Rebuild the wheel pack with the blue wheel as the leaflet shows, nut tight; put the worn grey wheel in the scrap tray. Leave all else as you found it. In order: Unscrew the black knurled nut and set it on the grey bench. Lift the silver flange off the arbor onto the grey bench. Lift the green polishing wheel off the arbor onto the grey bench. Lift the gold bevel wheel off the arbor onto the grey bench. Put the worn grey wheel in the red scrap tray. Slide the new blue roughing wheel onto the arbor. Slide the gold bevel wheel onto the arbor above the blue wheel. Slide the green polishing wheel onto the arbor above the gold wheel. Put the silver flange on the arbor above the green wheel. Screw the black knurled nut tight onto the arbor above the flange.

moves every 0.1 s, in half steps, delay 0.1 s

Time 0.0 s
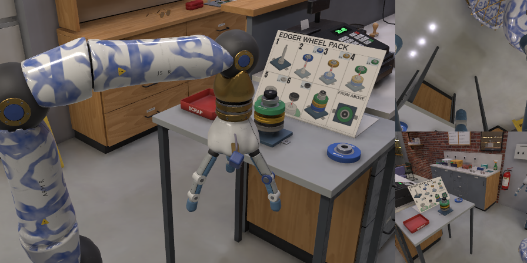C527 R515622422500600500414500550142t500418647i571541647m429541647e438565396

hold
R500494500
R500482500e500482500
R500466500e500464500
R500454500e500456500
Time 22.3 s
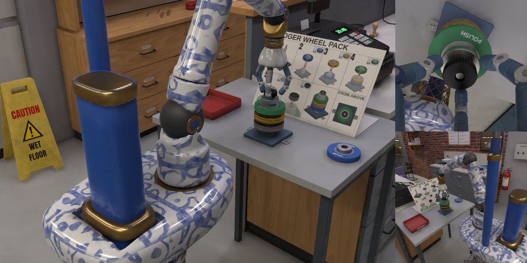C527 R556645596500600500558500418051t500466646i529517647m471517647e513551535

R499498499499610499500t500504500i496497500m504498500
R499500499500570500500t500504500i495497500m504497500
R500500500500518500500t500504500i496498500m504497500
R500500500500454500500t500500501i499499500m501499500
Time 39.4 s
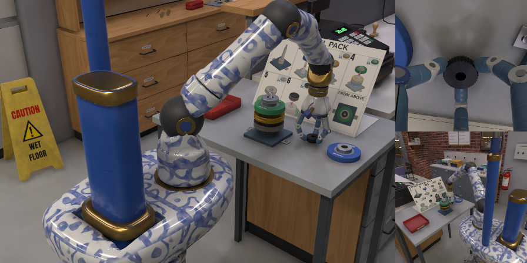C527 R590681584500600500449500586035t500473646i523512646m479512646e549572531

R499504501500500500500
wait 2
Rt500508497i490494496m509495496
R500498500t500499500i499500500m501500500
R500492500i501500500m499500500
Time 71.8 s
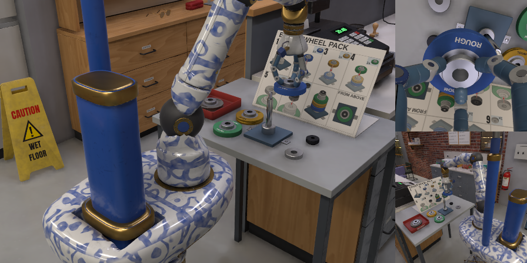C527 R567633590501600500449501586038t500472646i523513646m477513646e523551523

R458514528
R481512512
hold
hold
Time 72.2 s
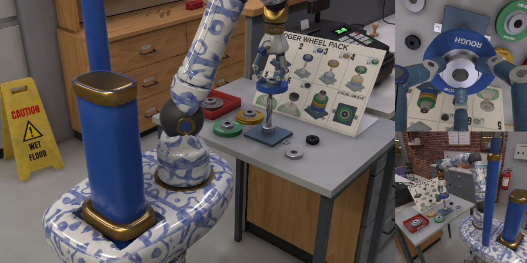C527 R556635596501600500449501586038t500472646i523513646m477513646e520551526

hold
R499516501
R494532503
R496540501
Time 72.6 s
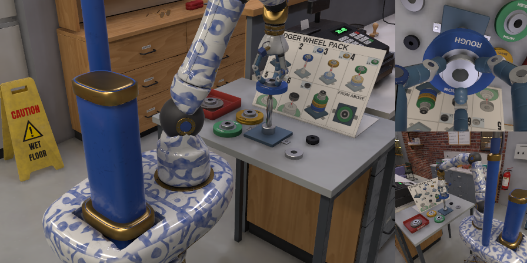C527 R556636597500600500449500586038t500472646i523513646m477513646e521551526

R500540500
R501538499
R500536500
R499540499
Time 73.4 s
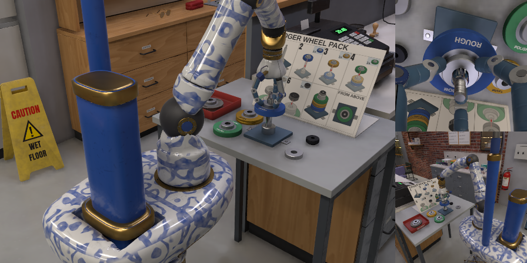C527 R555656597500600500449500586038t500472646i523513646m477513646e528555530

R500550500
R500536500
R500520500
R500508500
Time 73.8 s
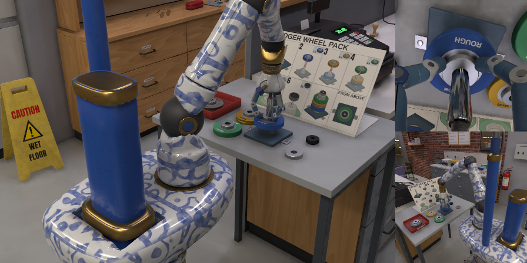C527 R555666597500600500449500586038t500472646i523513646m477513646e532559533

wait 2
Rt500508497i489494496m510495496
R500498500t500501500i499500500m501500500
R500488500t500499500i501500500m499500500
R500476500t500499500i501501500m499501500
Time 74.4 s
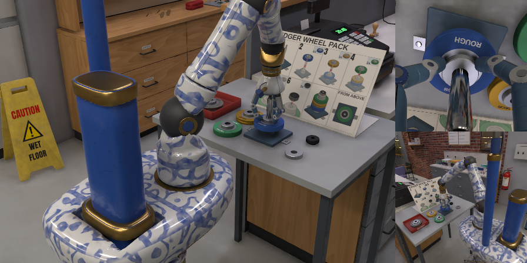C527 R555668597500600500449500586040t500471646i524514646m476513646e532559534

R500456500t500498500i501501500m499501500
R500440500t500495500i505503500m495503500
R499426499t500494500i507504500m493504500e477482478
R499418499
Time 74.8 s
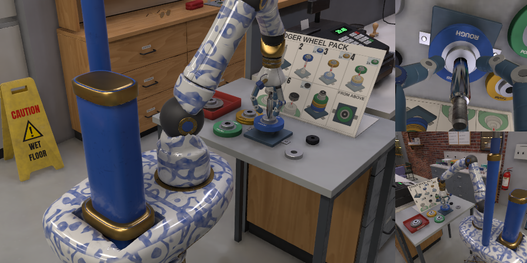C527 R555659597501600500449500586045t500468646i526515646m474515646e529556531

R500418500
R498420504
R492434524
R483452550
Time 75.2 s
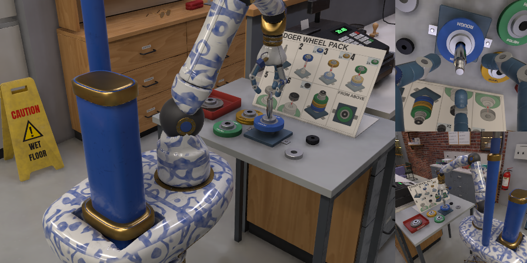C527 R555642597501600500449500586056t500464646i532518646m469518646e523552527

R472484582
R465514602
R464546603
R465570593
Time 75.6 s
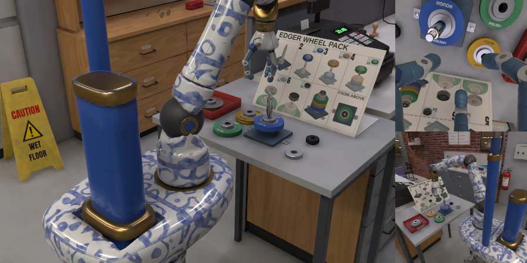C527 R549637613500600500449500586057t500464646i532518646m469518646e526556537

R474586572
R482590551
R489578526
R495558510
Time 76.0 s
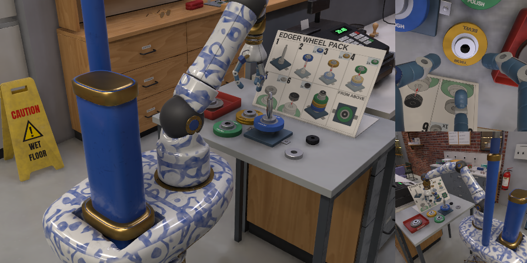C527 R543654629500600499449501586057t500464646i532518646m469518646e531567552

R499532501
hold
hold
hold
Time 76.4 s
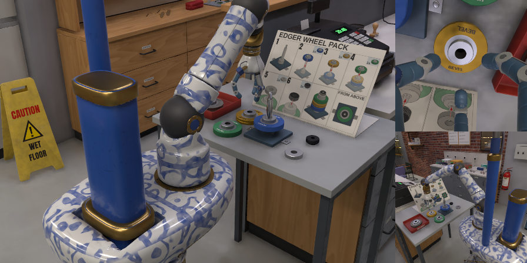C527 R543662630500600500449500586057t500464646i532518646m469518646e533570555

R500518500
R500538500t500503499i495497499m504498499
R501558501t500501500i499500500m501500500
R501566501t500503499i495497499m504498499
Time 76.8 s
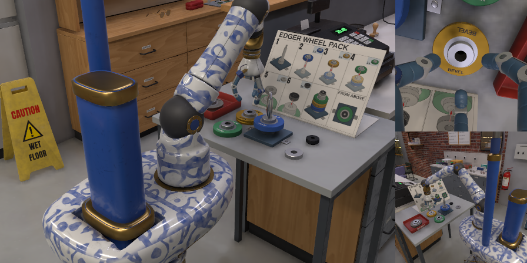C527 R543664630500600500449500586056t500464646i532518646m469518646e533571556

R500554500t500499501i501501501m499501501e516524512
R499534499t500501501i499499501m501499501
R499516499t500503501i497498501m502498501
Rt500505500m503498500
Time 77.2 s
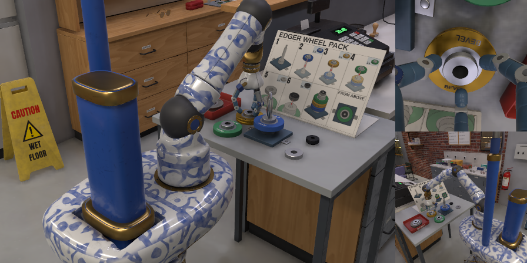C527 R543677630500600500449500586052t500465646i529517647m470517646e536576559

Rt500505500i495497500m504498500
Rt500505500i496498500m504498500
Rt500501500i499500500m501500500
Rt500509497i488493495m511494496
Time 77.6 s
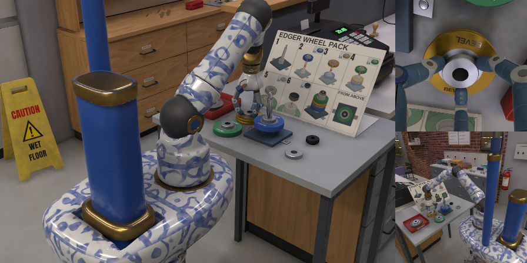C527 R543678630500600500449500586043t500470647i525514647m474515646e536576559

Rt500517493i478487489m520488490
Rt500520491i475486486m523487487
Rt500518492i478487488m520488489
Rt500517493i479488489m519489490
hold
Ri479487489
hold
R500488500
R500472500
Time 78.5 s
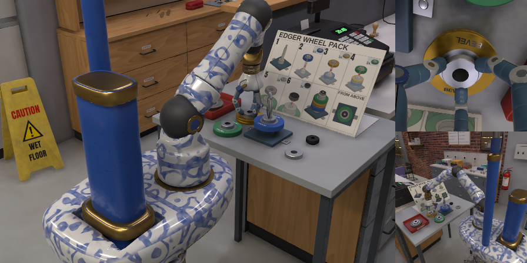C527 R543678630500600500449500586038t500472646i523513646m477513645e536576559

R500442497
R502412493
R507388483
R511376471
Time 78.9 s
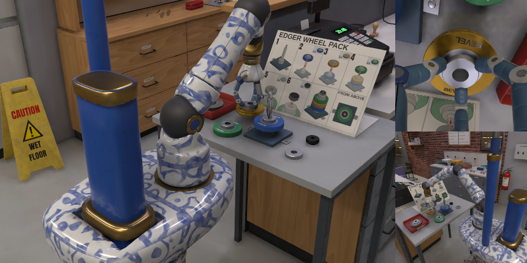C527 R543667630500600500449500586038t500472646i523513646m477513645e534571555

R515374454
R520380439
R530396419499502501500
R536414406
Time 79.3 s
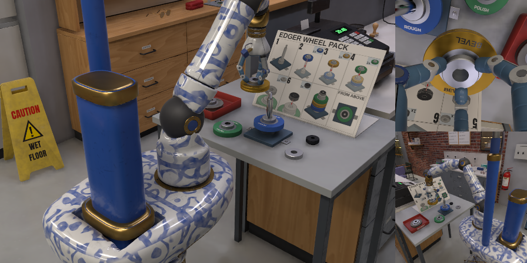C527 R546641621501600501449500586038t500472646i523513646m477513645e528560543

R536452400499500501500e470464428
R535486404
R525516435
R512532468
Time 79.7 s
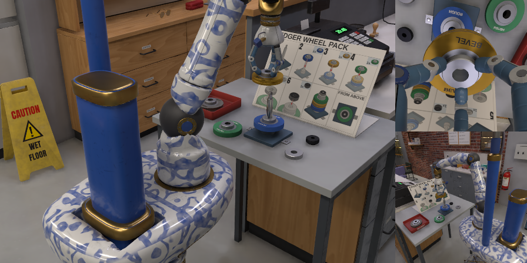C527 R554630601500600501449499586038t500472646i523513646m477513645e521551527

R503524489
R502508496
R500498497
hold
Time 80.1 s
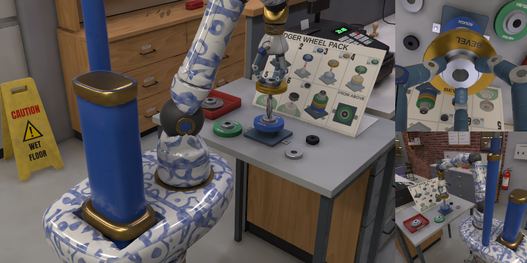C527 R556635596500600500449500586038t500472646i523513646m477513645e521551526

R500500500
R499514501
R497528503
R497538503
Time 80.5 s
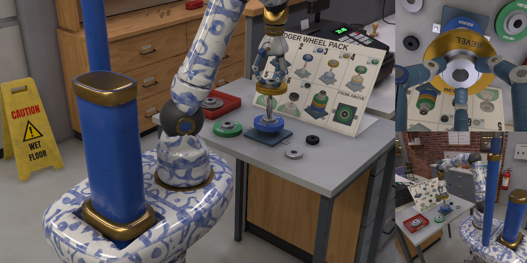C527 R556637597500600500449500586038t500472646i523513646m477513645e521551526

R500540500
R500538497
R499534499
R500536500
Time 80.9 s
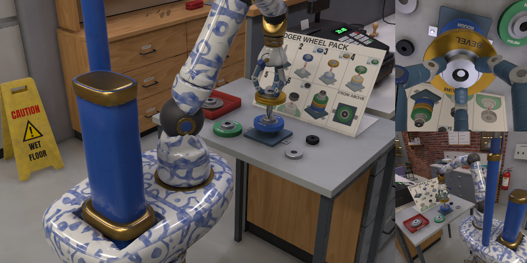C527 R556645597500600500449500586038t500472646i523513646m477514645e524553528

R500540500
R500546500
R500546500
R500534500
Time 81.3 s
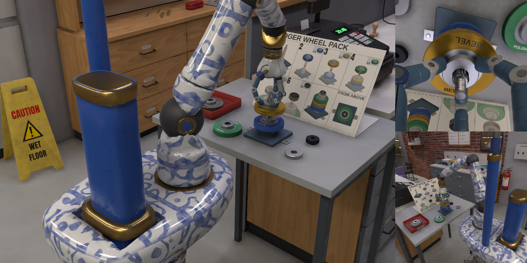C527 R555654597500600500449500586038t500472646i523513646m477514645e528555530

R500520500
R500506500
hold
hold
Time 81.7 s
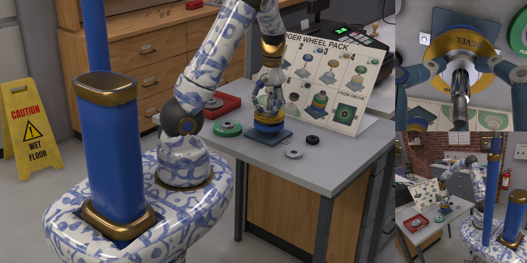C527 R555660597500600500449500586038t500472646i523513646m477514645e530557531

Rt500509497i489493495m510494496
R500496500t500499500i499500500m501500500
R500488500i501500500m499500500
R500474500t500499500i501501500m499501500
R500452500t500499500i501501500m499501500
R499432499t500496500i505503500m496502500
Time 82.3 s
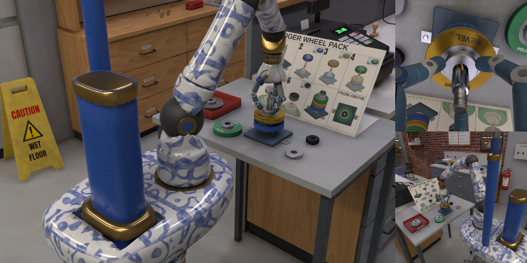C527 R555656597500600500449500586041t500470646i525514646m476514646e529556530

R499420499t500494500i507504500m493503500
R496418501t500495500
R477430507t500497500m496502501
R450452516
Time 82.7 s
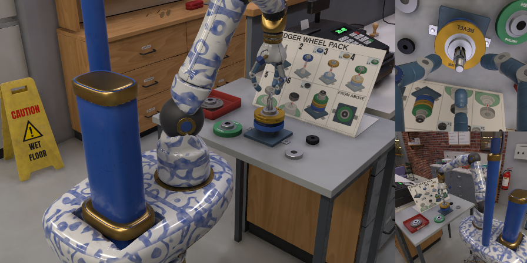C527 R555640597500600500449500586055t500464646i531518646m470517646e522552527

R418484525t500499500e470490503
R399514532m499501500e477494510
R398544533
R405566529
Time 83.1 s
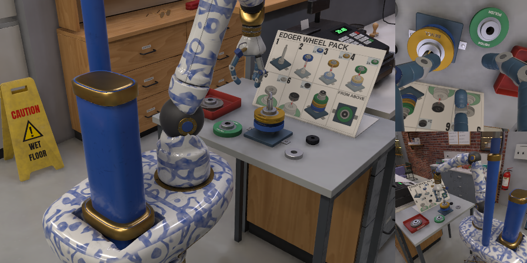C527 R539637601500600500449500586057t500463646i532518646m468518647e515549528

R428584522
R451588514
R473576508
R489558502
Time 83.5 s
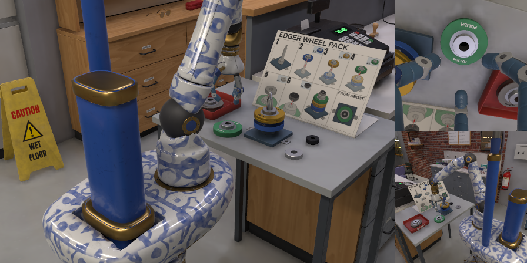C527 R522656606500600499449501586058t500463646i532518646m468519646e517552535

R497532500
hold
hold
hold
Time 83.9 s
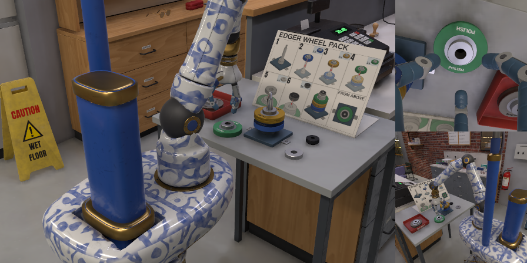C527 R521662606500600500449500586058t500463646i532518646m468519646e520554539

R500518500t500501500i498499500m502499500
R500538500t500506499i493496498m508496498
R500556500t500501500i498499500m502499500
R500564500t500506499i492496498m508495498
